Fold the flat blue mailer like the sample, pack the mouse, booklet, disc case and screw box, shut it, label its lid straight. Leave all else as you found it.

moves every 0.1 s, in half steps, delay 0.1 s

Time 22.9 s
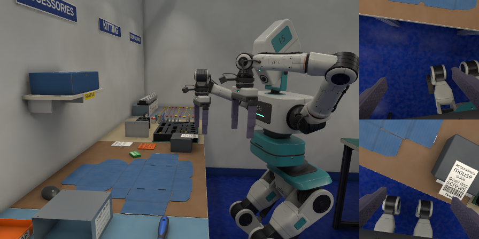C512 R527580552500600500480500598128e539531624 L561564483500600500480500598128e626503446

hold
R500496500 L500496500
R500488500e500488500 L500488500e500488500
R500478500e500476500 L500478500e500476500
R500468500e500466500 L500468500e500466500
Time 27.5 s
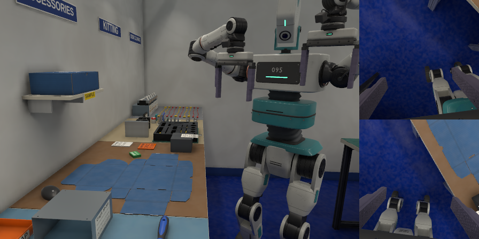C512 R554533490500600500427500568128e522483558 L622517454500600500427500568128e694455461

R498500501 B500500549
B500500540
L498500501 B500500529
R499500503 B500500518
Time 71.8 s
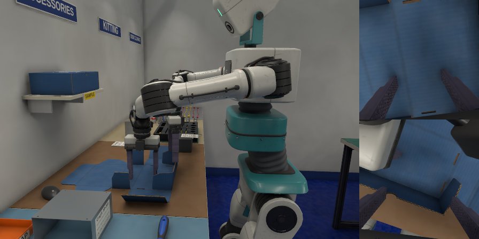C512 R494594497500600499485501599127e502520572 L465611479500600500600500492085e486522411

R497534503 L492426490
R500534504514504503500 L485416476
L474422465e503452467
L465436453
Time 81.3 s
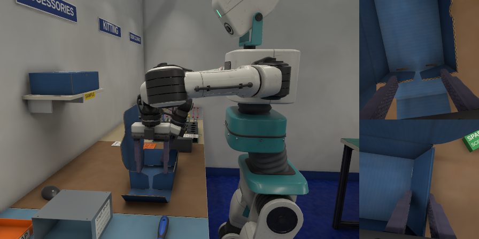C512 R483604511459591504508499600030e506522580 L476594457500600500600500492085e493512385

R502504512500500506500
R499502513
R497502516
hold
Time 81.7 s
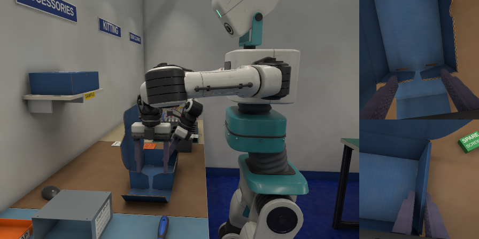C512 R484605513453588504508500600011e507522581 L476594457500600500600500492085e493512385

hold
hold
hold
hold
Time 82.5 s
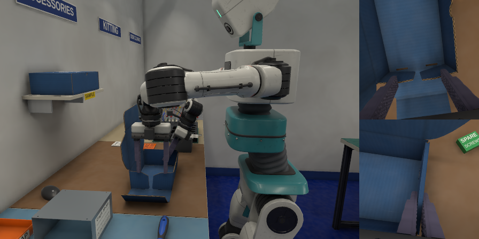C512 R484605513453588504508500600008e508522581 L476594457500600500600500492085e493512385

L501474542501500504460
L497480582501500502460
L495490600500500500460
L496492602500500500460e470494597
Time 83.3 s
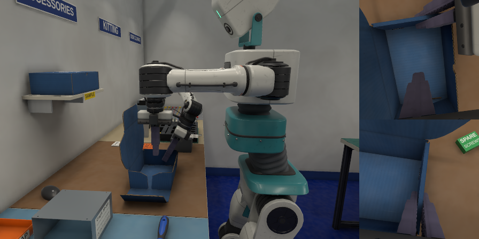C512 R484605513454589504508499600008e507522581 L477588488500600500600500492000e485511414

L504504601
L503510593e512508589
L502516557e510508556
L500520517e504510516
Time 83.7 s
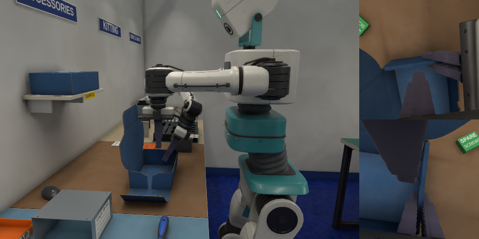C512 R484605513454589504508499600008e507522581 L478589510500600500600500492000e486513436

L498520501e500508500
L499518498
L500514500
L499518498
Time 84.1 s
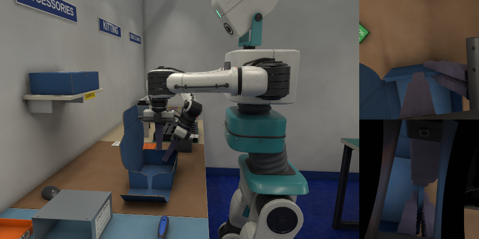C512 R484605513454588504508500600008e508522582 L478592512499600500600501492000e487514438

L499518498
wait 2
R500498500500500500505 L500526496
L502532495
R499504498 L502538493
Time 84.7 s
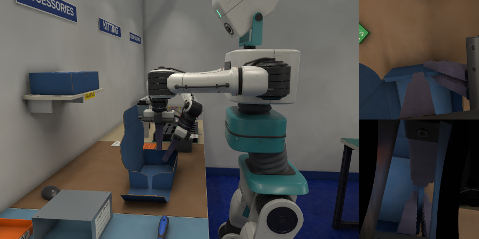C512 R484605513453588504508500600008e508522582 L478592513499600501600501492000e487515438

R499510498 L502544493
R497516499
R497520499 L503546492497500497500
R497526499
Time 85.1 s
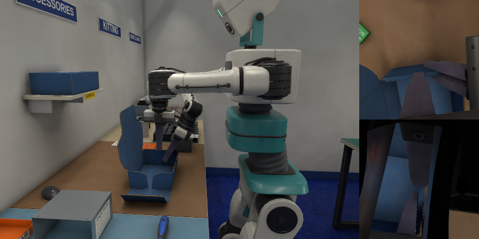C512 R484605513453588504508500600009e508523582 L478592512498600502600502492000e487515438

R497528499e497510493
R497532499e498512494 L503548492
R497534499e498512494
R494502502499500498505 L494504502499500498510
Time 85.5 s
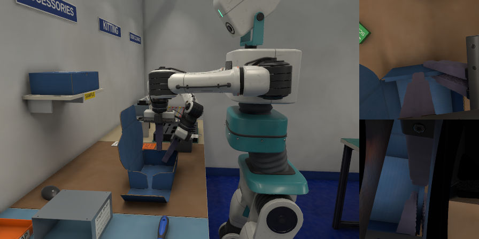C512 R484606513452587504508500600009e508523581 L478593512498600502600502492000e487515437

L494504502499500498505
hold
hold
hold
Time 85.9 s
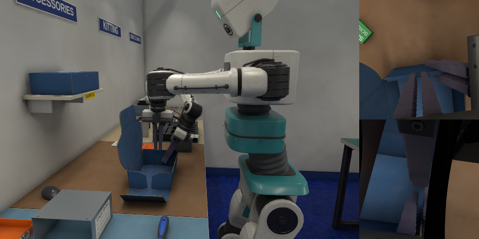C512 R483606513452588504508500600009e508523581 L477592513499600502600501492006e487515437

R500498500501500502510
R500498500501500502504 L499506498
hold
R501504502
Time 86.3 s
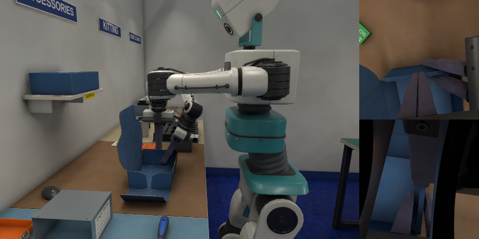C512 R483606513452587504508500600019e508523581 L478592513499600502600501492000e487515438

hold
hold
R500502500
R500496500
R500490500
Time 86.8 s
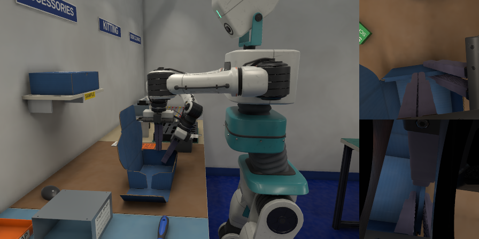C512 R483606513452587504508500600013e508523581 L478592513499600502600501492000e487515437

R499490503
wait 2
R500500500
R500500500500500500494
hold
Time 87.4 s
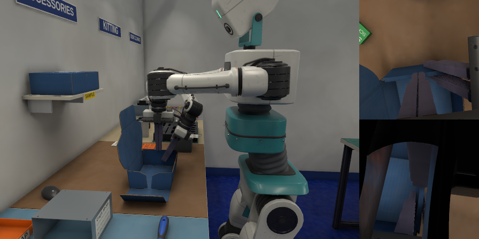C512 R483604513452587504508500600013e508522582 L478592513499600502600501492000e487515437

hold
R499500498500500500497
hold
R499500498500500500497
R499500498500500500497 L499508498
R499500498500500500497 L502526495
R499502498500500500497 L506546493
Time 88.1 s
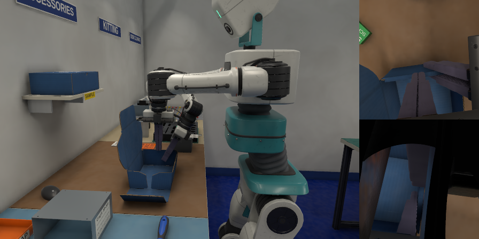C512 R483604513452588504508500600008e508522582 L478592513499600502600501492000e487515437

R499508498500500500497 L507552491
R497518499 L507552491
R497524497 L507554491
R496502501 L496502501499500498500
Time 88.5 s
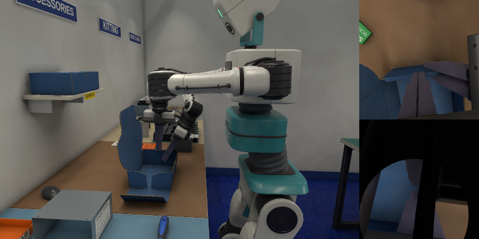C512 R483604513452587504508500600009e508522582 L478593513497600504600503492000e487516436

hold
L496504501
hold
hold
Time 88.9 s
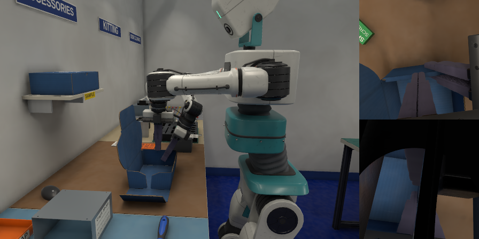C512 R483604514451587504508500600008e508523582 L477592513497600504600503492000e487516437

R500502500501500497504 L503520497
R500504500 L505534496
R500510500 L504540494
R500516500 L506546493
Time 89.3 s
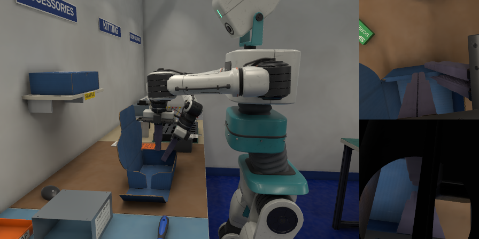C512 R483604514452587504508500600008e508523582 L477593513496600504600504493000e487516436

R500522500499500498500 L506548493
R497530499
R497534499 L506548493
R497536499499500498504
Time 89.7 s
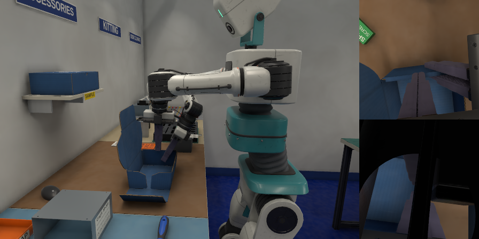C512 R483605513451587504508499600009e508523582 L477593513496600505600505493000e487516436

R499536498
R499534498
R499530498
hold
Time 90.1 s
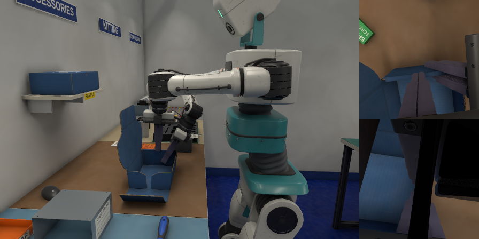C512 R482607513451587504508499600009e508524582 L477593513496600505600505493000e487516436

hold
hold
hold
R499524498
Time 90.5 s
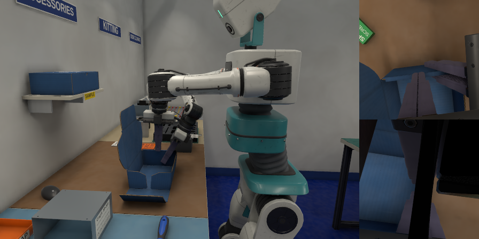C512 R482607514451587504508499600009e508525582 L477593513496600505600505493000e487516436

hold
hold
R500518500499500496492e498500494 L503522497
R500512500 L505500496
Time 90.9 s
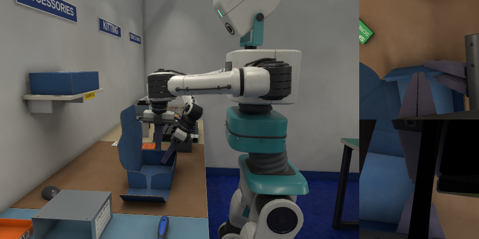C512 R482607513451587504508499600009e508525582 L477593513496600505600504493000e487517436

L518480485
L527466464500500500540
L513474431500500500500e490476429
L496494399499498498500e493484402
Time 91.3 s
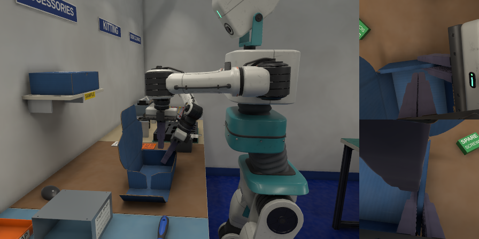C512 R482607514451587504508500600009e508524581 L481588507497600504600504492001e486514432

L491502386502482495500e501496384
L491502386505466490500e512504378
L489502386508450486500e524506376
L489502385508440486500e537506371
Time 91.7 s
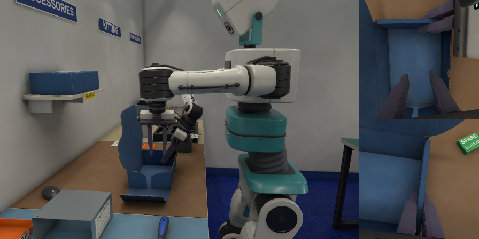C512 R482607514451587504508500600009e508524581 L478588479501600508599497517040e487513400

L490502384510438486500e550508377
L491502386509438484500e561508383
L489504386509436484500e572504390
L489504386509436484500e578500400
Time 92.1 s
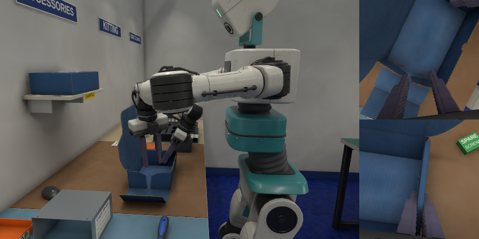C512 R482607514451587504508500600009e508524581 L476588457506599516582486555040e496514379

L489502385508438486500
L489502386508438486500
R500510500 L489502386510438486500
L490508388510438486500
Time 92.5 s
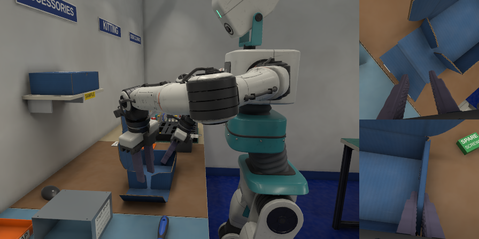C512 R482607514451587504508500600009e508524581 L474588432506596527545474585040e515514358

L493530407508446486500
L494560434507458489500
L497588475502476495500
L500596511e479520512
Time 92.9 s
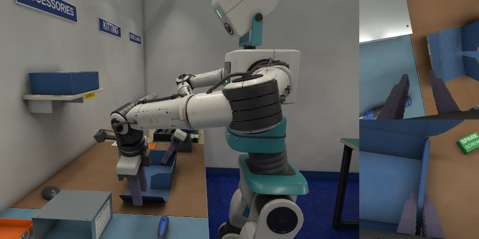C512 R482607513451587504508500600009e508524581 L472597414503594534508465593040e529515349

L500564517
hold
hold
hold
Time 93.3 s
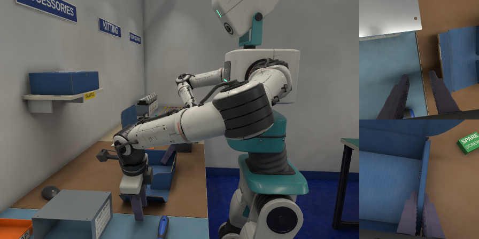C512 R482607513451587504508500600009e508524581 L472608416503594534507466594040e527518351

hold
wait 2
L501500502
hold
hold
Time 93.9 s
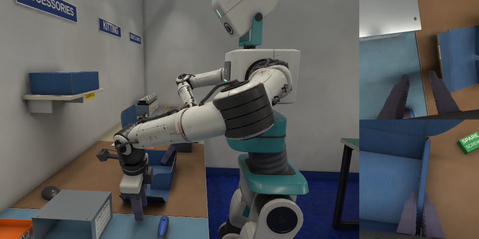C512 R482607513451587504508500600009e508524581 L472608416503594534507466594040e527518351

hold
L499490537512500498500
L500480568523500498500
L501480566527500498500
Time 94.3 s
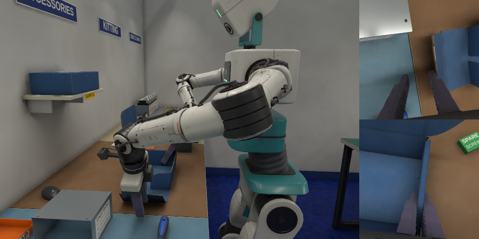C512 R482607513451587504508500600009e508524581 L472606422503592540507460591040e526519351

L502482551529500498500
L502478544529500498500
L501472542527500498500
L502472544523500500500
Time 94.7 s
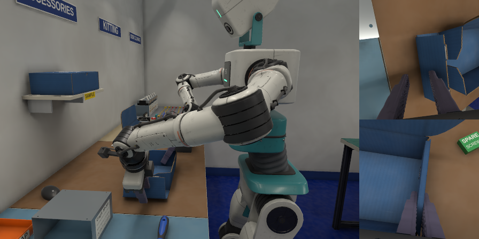C512 R482607513452587504508500600009e508524581 L473601433505581558506442581040e526521351

R501510502 L502474546519500499500
L503476548
L504480550
L502488551
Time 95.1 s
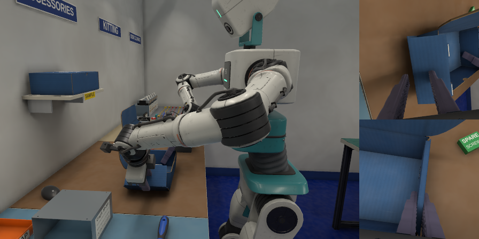C512 R482607513452588504508500600009e508524581 L474595443506575566506433574040e526522352

L503494548e475498514
L503500548498500501500e470496518
L503502548494500500500
L502502546
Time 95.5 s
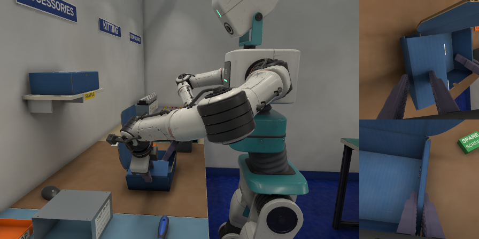C512 R482607513452588504508500600009e508524581 L475593454505575565506434575040e520522355

L502500540494500500496
L502504523477502500500
L501510508456502502491
L501516502443500502500
